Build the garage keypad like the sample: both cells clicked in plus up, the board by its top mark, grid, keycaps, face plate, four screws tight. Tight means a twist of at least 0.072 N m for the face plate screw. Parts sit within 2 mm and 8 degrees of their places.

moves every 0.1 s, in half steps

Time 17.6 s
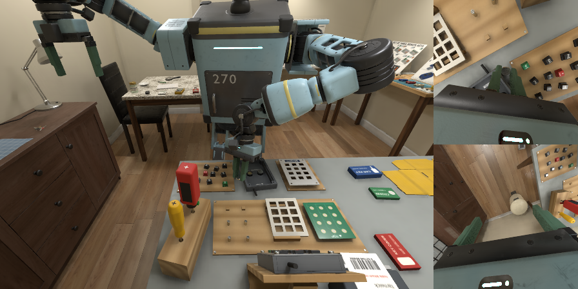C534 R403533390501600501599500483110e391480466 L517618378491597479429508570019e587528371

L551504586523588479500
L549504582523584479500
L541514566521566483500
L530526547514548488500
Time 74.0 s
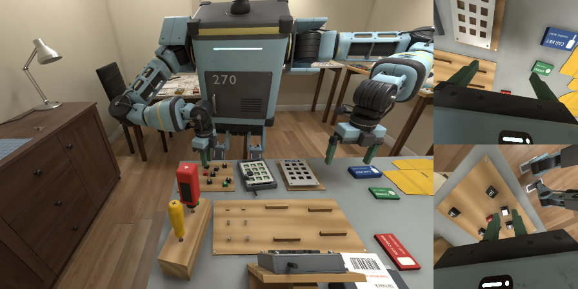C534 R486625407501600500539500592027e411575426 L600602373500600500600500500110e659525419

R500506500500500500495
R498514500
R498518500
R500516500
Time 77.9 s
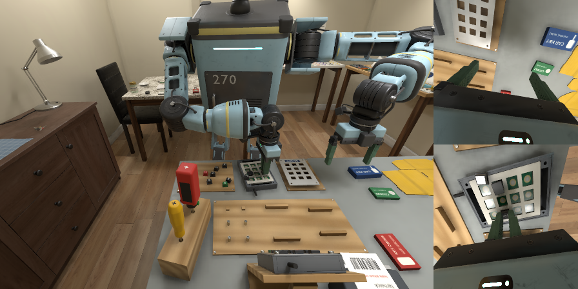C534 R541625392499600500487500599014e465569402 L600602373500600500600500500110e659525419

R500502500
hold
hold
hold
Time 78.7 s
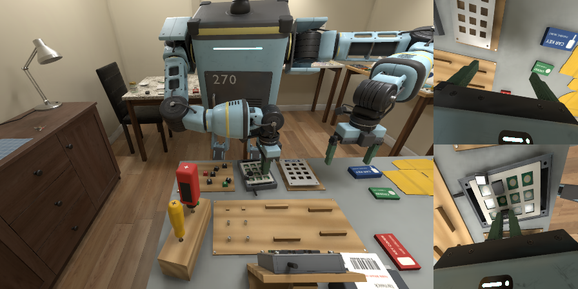C534 R541625392499600500487500599014e465569402 L600602373500600500600500500110e659525419

R500462500
R474458496500516502500
R431468490500546500500
R399482484500568500515
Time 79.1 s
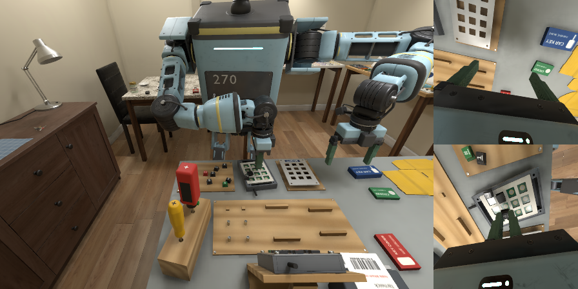C534 R531617390499600499509501600015e458567401 L600602373500600500600500500110e659525419

R391494485502572500500e401514517
R395500485502570500500e404512523
R397500484500570500500
R397500486500570500500
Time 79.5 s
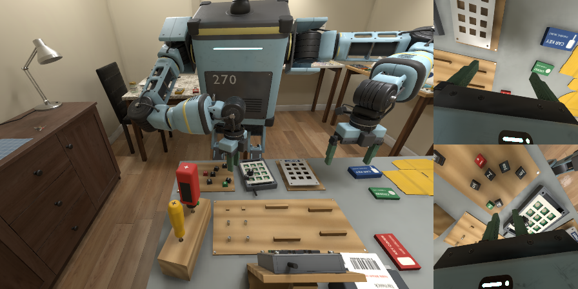C534 R509616387499600500559500581029e437570407 L600602373500600500600500500110e659525419

R395502485500570500500
R395502485502570500500
R395500485502570500500
R399500486500568500500
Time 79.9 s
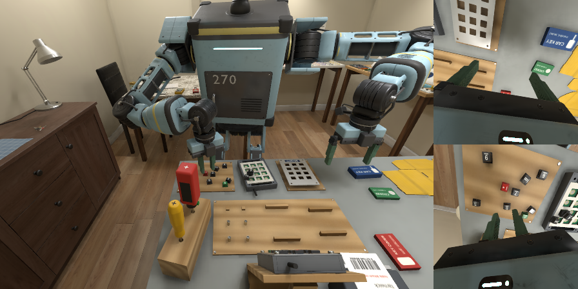C534 R486616384500600501592500540029e419572417 L600602373500600500600500500110e659525419

R403502487500566500500
R419512487500556500500e446494541
R443526490500538500500
R466534495500522500500
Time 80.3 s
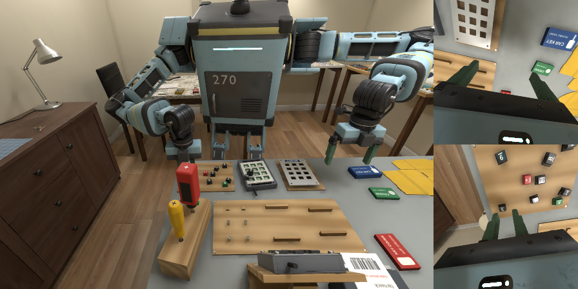C534 R470620382500600500600500504029e408572426 L600602373500600500600500500110e659525419

R484538498500510500500
R496532497
R500516500
hold
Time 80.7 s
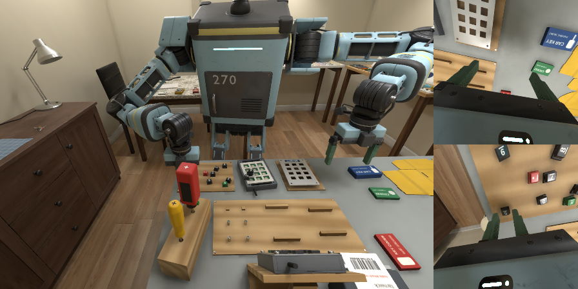C534 R469625382500600500600500502029e407574428 L600602373500600500600500500110e659525419

hold
hold
R500506500500502500495
R498514500
R500518500
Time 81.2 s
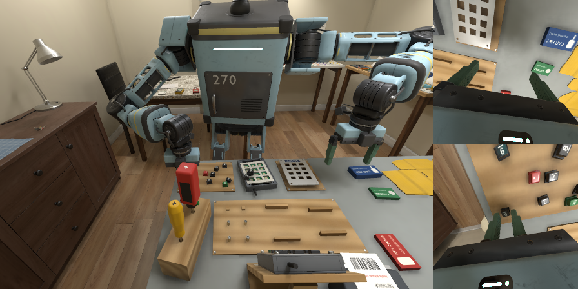C534 R469627382500600500600500501024e407574429 L600602373500600500600500500110e659525419

R500514500
R500508500
R500504500
hold
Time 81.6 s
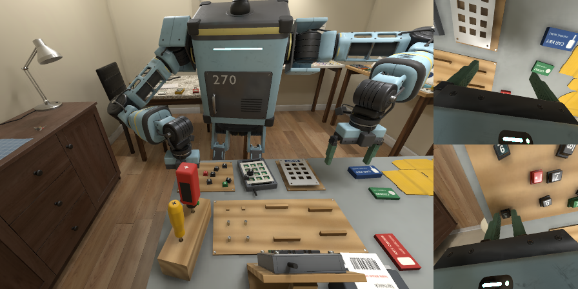C534 R469629382500600500600500501024e408575429 L600602373500600500600500500110e659525419

hold
R500500500500500500489
hold
hold
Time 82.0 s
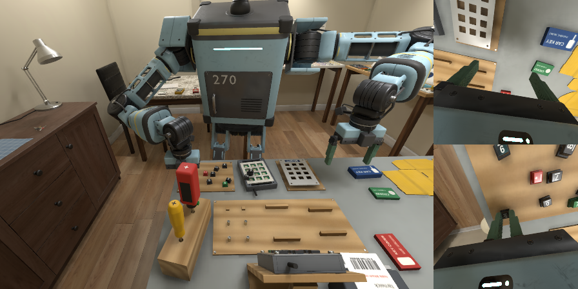C534 R469629382500600500600500501016e408575429 L600602373500600500600500500110e659525419

hold
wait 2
R500472500
R506446501
R534438505500498500500
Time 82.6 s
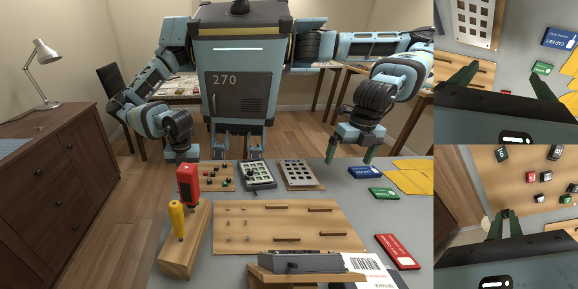C534 R470621382500600500600500501016e407573428 L600602373500600500600500500110e659525419

R567446511500496500500
R593466515500496502500e560498446
R607488515500494502500e569492439
R613498514500494500500e579490440
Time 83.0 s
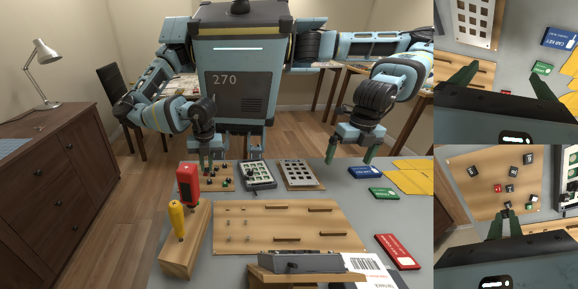C534 R491616385499600500600501505016e419572417 L600602373500600500600500500110e659525419

R615502516502494498500e583488443
R615500516500494500500e591494452
R613500516500494500500e598504465
R613498516500494500500e602506476
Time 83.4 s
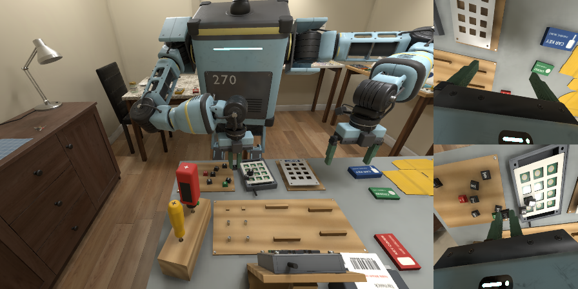C534 R516616388499600500600501509016e439571406 L600602373500600500600500500110e659525419

R609502517500494500500e599504483
R589512512500494498500
R563524509
R536536505
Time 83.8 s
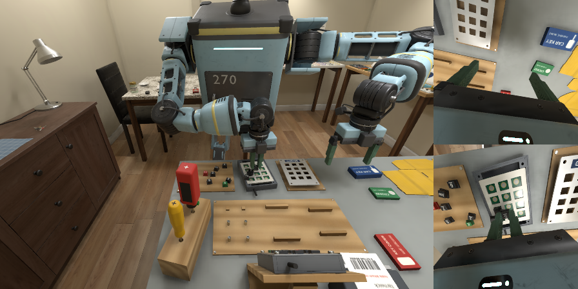C534 R533619390499600500599501513016e457573404 L600602373500600500600500500110e659525419

R516538502498498500500
R504526501
R498516500500500500500
hold
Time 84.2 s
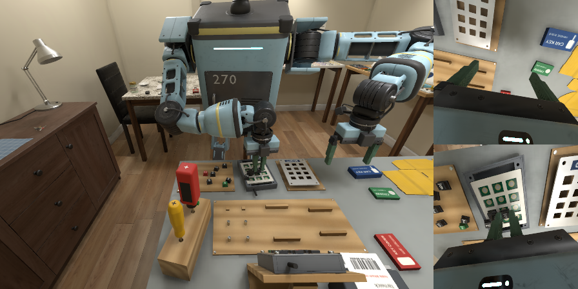C534 R535623391499600499599501513015e460574405 L600602374500600500600500500110e659525419

R494514499
hold
hold
hold
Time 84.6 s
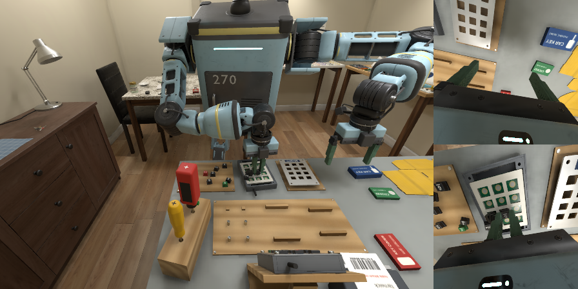C534 R534624391499600500599501513015e459575406 L600602373500600500600500500110e659525419

hold
R496502499
hold
R496502497
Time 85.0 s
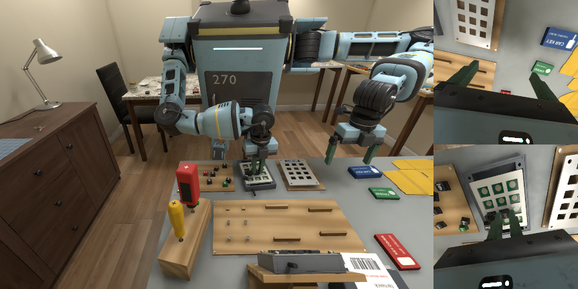C534 R534624390499600500599501513015e459575406 L600602373500600500600500500110e659525419

R498504498
R498508500
R500512500
hold
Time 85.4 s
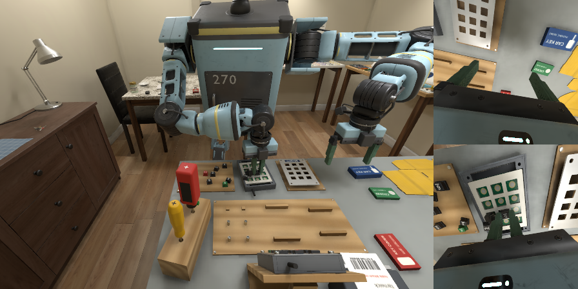C534 R534624390499600499599501513016e459575406 L600602374500600500600500500110e659525419

hold
hold
R498500500
R498494500
hold
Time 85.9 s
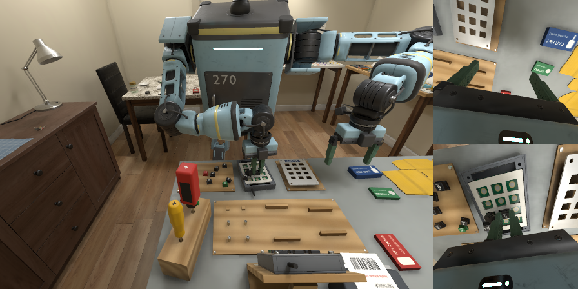C534 R534624390499600500599501513015e458575406 L600602373500600500600500500110e659525419

R500496500
hold
hold
hold
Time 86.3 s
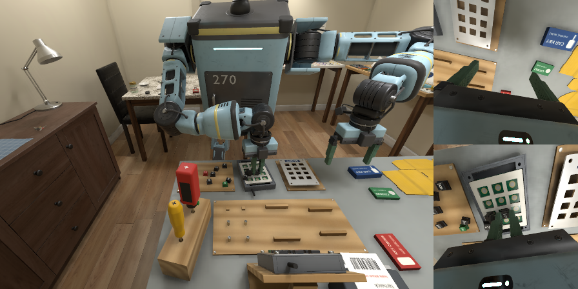C534 R534624390499600500599501513015e458575406 L600602373500600500600500500110e659525419

R496500501500502502500
R494500501
R494502501502502500500
R496504499
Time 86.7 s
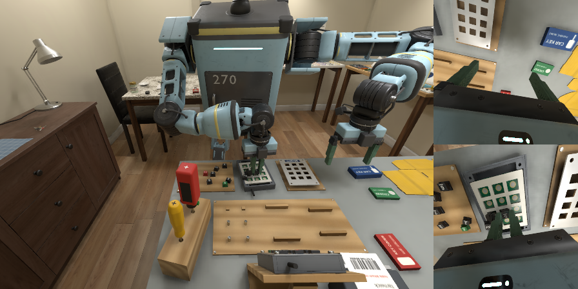C534 R533624390498600500599502512015e458575406 L600602373500600500600500500110e659525419

R498510500
R498512500
R498512500
hold
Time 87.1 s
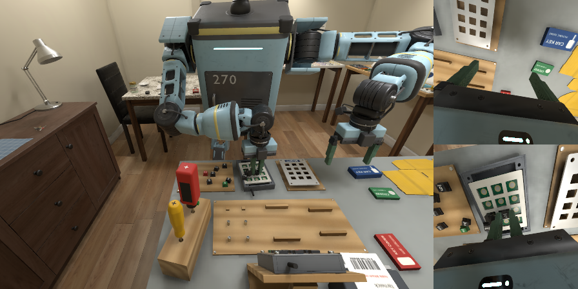C534 R533624390499600500599501512015e458575406 L600602374500600500600500500110e659525419

hold
R496500499
R496494499500500502500
R498492500
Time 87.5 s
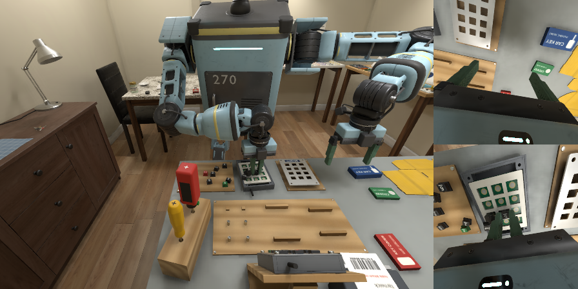C534 R533624390498600500599502512015e458575406 L600602373500600500600500500110e659525419

hold
hold
hold
hold
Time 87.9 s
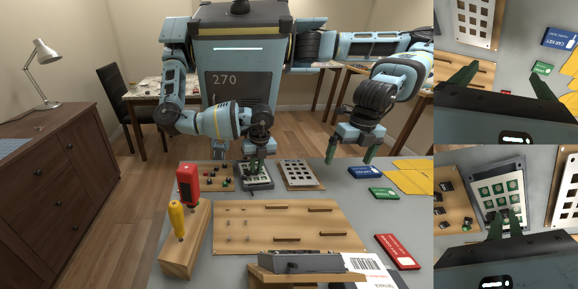C534 R533623390498600500599502512016e458575406 L600602373500600500600500500110e659525419

R496502497500502500500
R494504497500504500500
R494506497
R496508499
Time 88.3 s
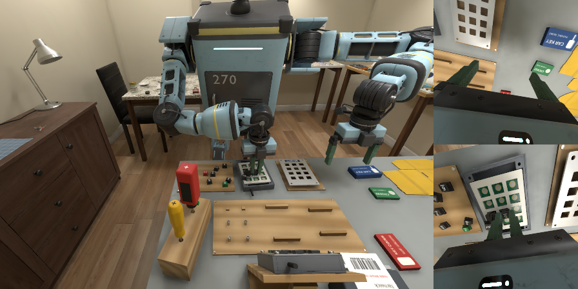C534 R532624390498600500599502510015e458575406 L600602374500600500600500500110e659525419

R496512499500500500500
R494516499
R494516499
hold
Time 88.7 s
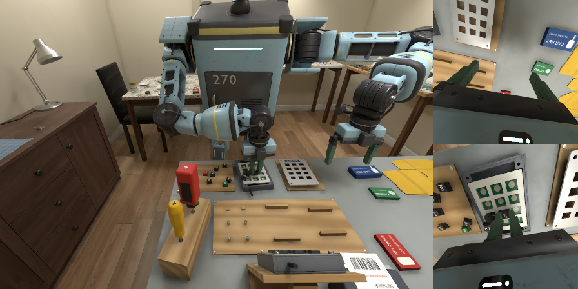C534 R532625390499600500599501511016e457576406 L600602374500600500600500500110e659525419

R496510499
hold
hold
R496502499
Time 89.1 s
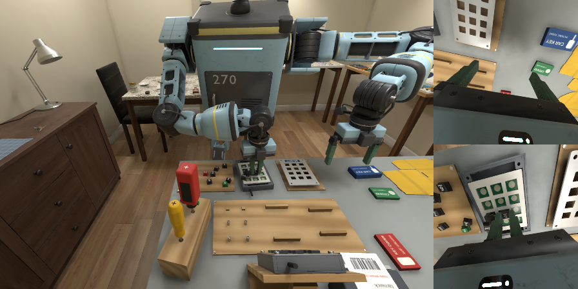C534 R532625390499600500599501511015e457576406 L600602374500600500600500500110e659525419

R496496499
R496494499
hold
hold
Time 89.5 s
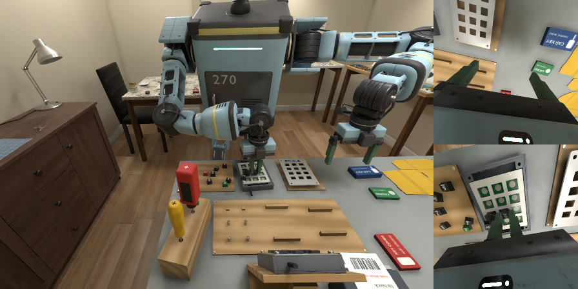C534 R532624390498600500599502510015e457575406 L600602373500600500600500500110e659525419

hold
hold
R496502499
R494502499
R496502499500502500500
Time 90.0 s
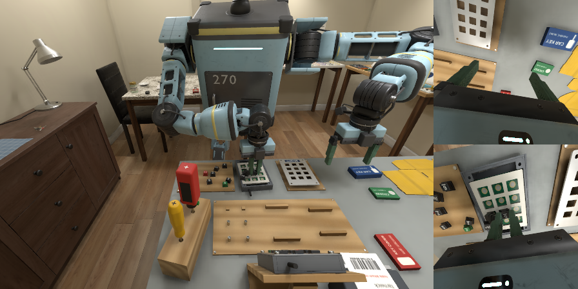C534 R531624390498600500599502510015e457576406 L600602373500600500600500500110e659525419

R498502500
R498508500
R498512500
hold
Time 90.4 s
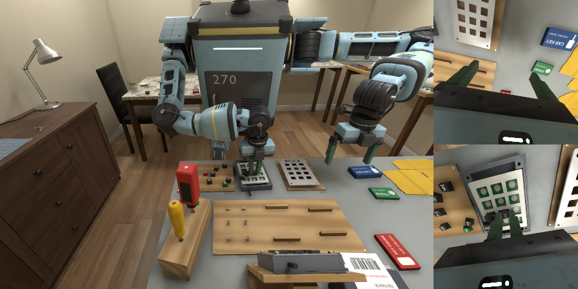C534 R531625390499600500600501510015e456576407 L600602374500600500600500500110e659525419

hold
hold
R500500500e499494496
R500494500
hold
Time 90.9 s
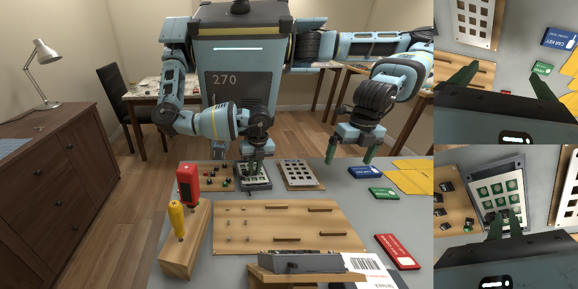C534 R531624390498600500600502509015e456575406 L600602373500600500600500500110e659525419

R500496500
hold
hold
hold
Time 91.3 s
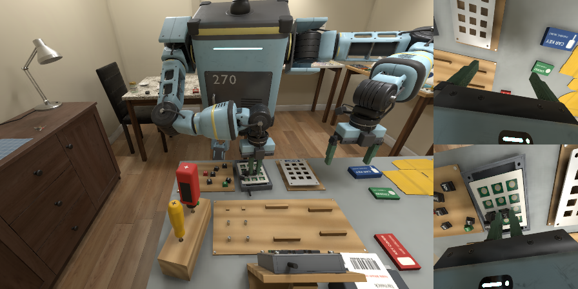C534 R531624390498600500600502509016e456575406 L600602373500600500600500500110e659525419

R496500501
R494500501500502500500
hold
R496504499
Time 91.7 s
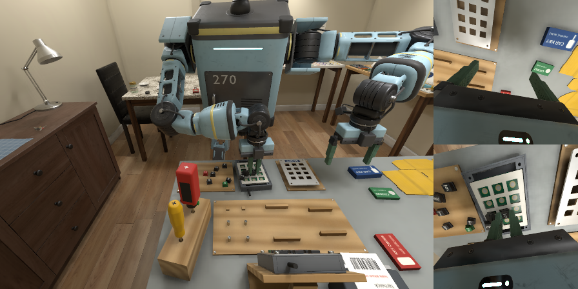C534 R531623390499600500600501509015e456575406 L600602373500600500600500500110e659525419

R496508499
R498512500
R498512500
hold
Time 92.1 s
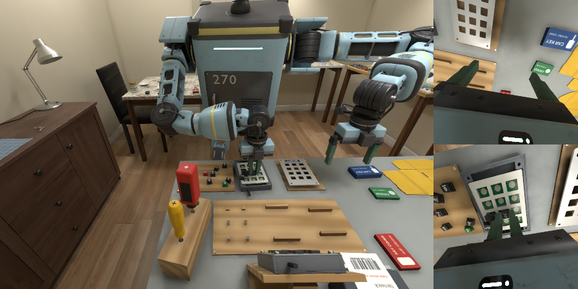C534 R531624390499600500600501509015e456575406 L600602374500600500600500500110e659525419

hold
hold
R496498501
R496492501
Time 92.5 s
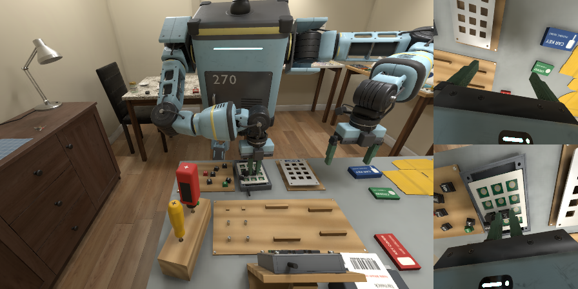C534 R530624390498600500600502509015e456575406 L600602373500600500600500500110e659525419

R498492500
hold
hold
R498502498
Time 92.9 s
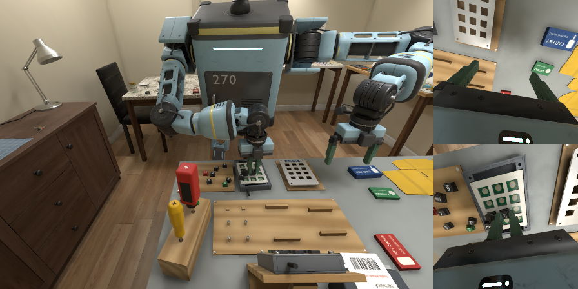C534 R530623390498600500600502509016e455575406 L600602373500600500600500500110e659525419

R494506497500502500500
R494508497
hold
R498508500
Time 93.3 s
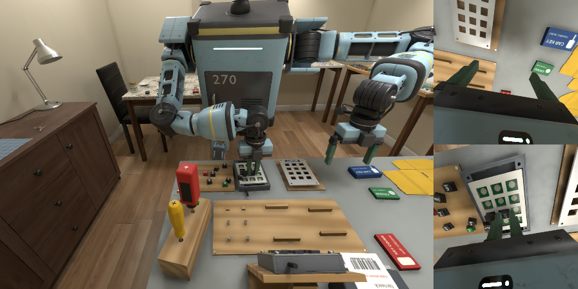C534 R529624390499600500600501508015e455575406 L600602373500600500600500500110e659525419

R498512500
hold
hold
hold
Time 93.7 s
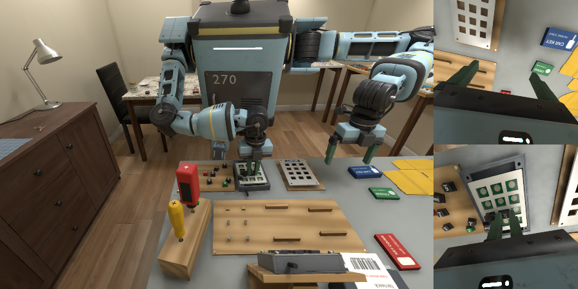C534 R529625390499600500600501508016e455576407 L600602374500600500600500500110e659525419

R498504500
R498496500
hold
hold
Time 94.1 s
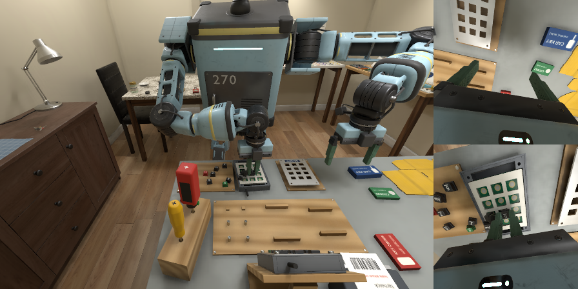C534 R529624390499600500600501508016e455576406 L600602373500600500600500500110e659525419

hold
hold
R502486500500500498500
R502472500
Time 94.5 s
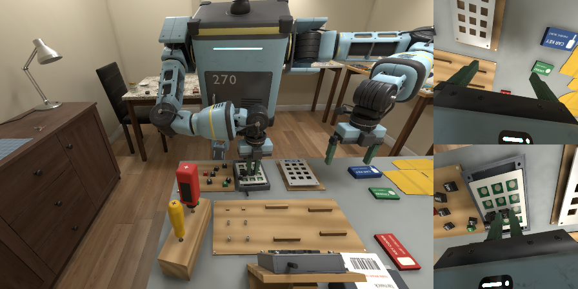C534 R529623390499600500600501508016e455575406 L600602373500600500600500500110e659525419

R488464502498500498500
R465466507
R432480511
R409494514e411496514
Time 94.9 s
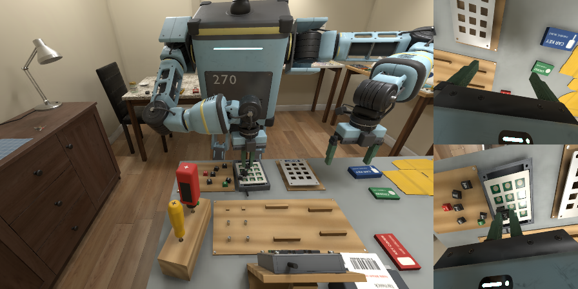C534 R522616391500600499600500508016e447574406 L600602373500600500600500500110e659525419

R403504515e406496523
R411508514e415496529
R440528510
R469546504
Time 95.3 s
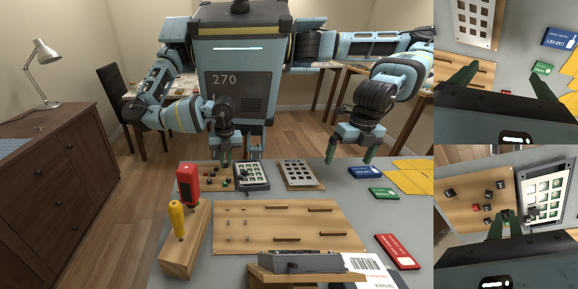C534 R504619394500600499600500508016e429574412 L600602373500600500600500500110e659525419

R488552500
R496546499
R500526500
R500508500
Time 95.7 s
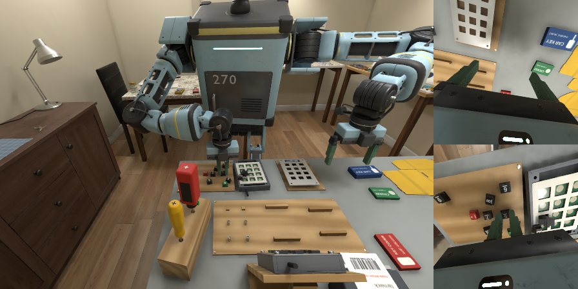C534 R502628394500600500600500508016e428577415 L600602373500600500600500500110e659525419

hold
hold
R502502500
R502504500
R502506500
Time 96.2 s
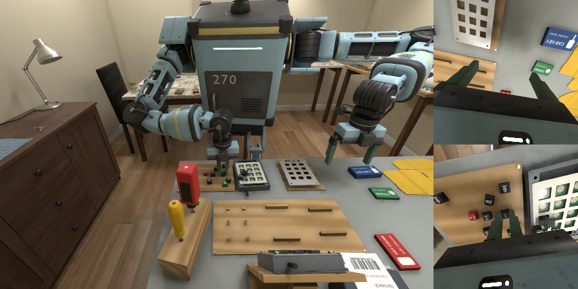C534 R502629394500600500600500508016e428577415 L600602373500600500600500500110e659525419

R500506500
R500500500
hold
hold
hold
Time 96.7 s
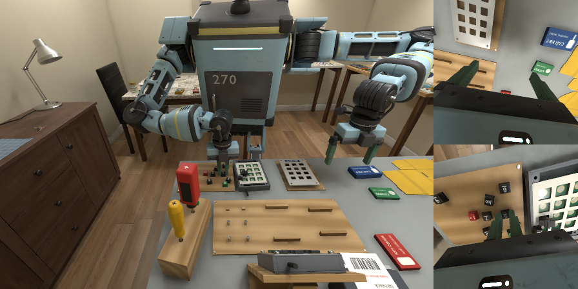C534 R502629394500600500600500508016e428577415 L600602373500600500600500500110e659525419

hold
hold
R500500500500500500510
hold
hold
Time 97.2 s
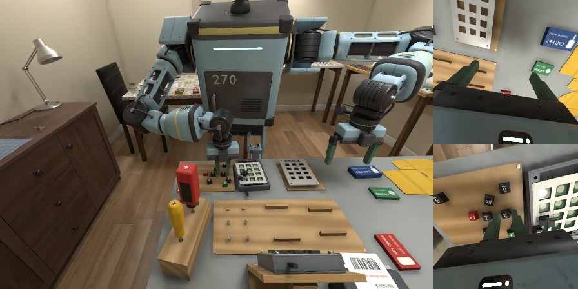C534 R502629394500600500600500508026e428577415 L600602373500600500600500500110e659525419

hold
hold
R500500500500500500492
hold
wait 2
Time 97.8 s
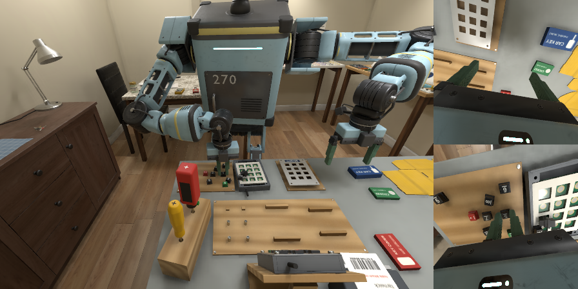C534 R502629394500600500600500508018e428577415 L600602373500600500600500500110e659525419

R500472500500500500505
R504446501502494502500
R520436499504466513500e537454451
R539444497507436525500e570412415
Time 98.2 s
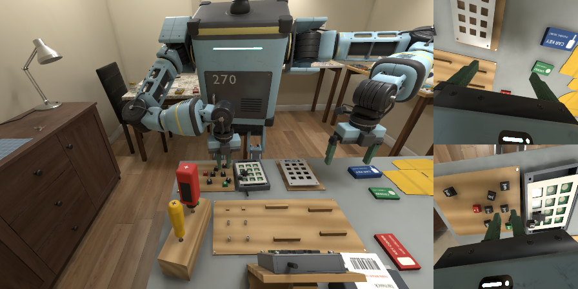C534 R504620394496600501598503518023e431572410 L600602374500600500600500500110e659525419

R553464495507416533500e600386407
R558486492509406538500e621396428
R558496490511402540500e634410454
R556500490511402538500e630436478
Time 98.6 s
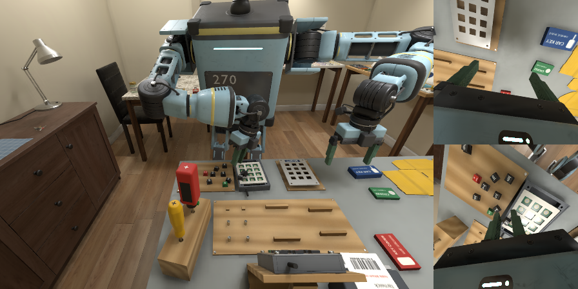C534 R516615392470595496561523576023e456550394 L600602373500600500600500500110e659525419

R554504489509410534500e613464498
R548514490508422529500e594484507
R534526491505448519500
R517536496503472508500
